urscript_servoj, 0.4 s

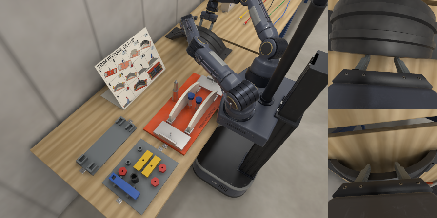R joints 29 58 0 46 4 79 -120, 576 -418 67, -1 41 -91, -100 0 1, 70. L joints -23 91 44 31 -46 65 -46, 579 -250 67, 0 -41 -91, -100 0 0, 70. Torso joints 578. Base. Camera -32 929 1046, 35 -48 -80, -81 -58 -1
servoj([0.5094, 1.0044, -0.0009, 0.8077, 0.0643, 1.3703, -2.0901]) # right
rq_move(92) # right
servoj([-0.3991, 1.5826, 0.7721, 0.5337, -0.7985, 1.1342, -0.8004]) # left
rq_move(93) # left
set_torso([0.578])
set_base([0.000, 0.000, 0.0000])

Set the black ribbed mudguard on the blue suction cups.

servoj([0.4834, 0.9358, 0.0101, 0.7942, 0.0686, 1.4566, -2.0596]) # right
rq_move(93) # right
servoj([-0.4339, 1.5166, 0.7828, 0.5112, -0.7679, 1.2055, -0.7911]) # left
set_base([0.000, 0.000, 0.0001])
